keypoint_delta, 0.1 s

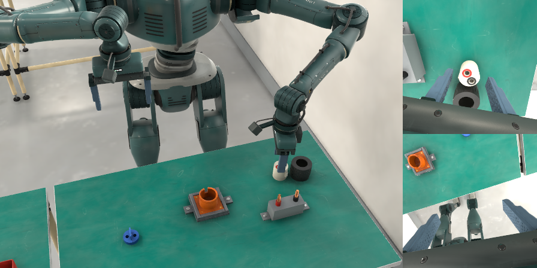R -194 668 852, 0 100 0, -98 0 -20, 110. L 213 889 867, 0 100 0, 1 0 100, 58. Base. Camera 958, 0 67 74, 100 1 0

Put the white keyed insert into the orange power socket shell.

R500500500 L505504500511499499488499501
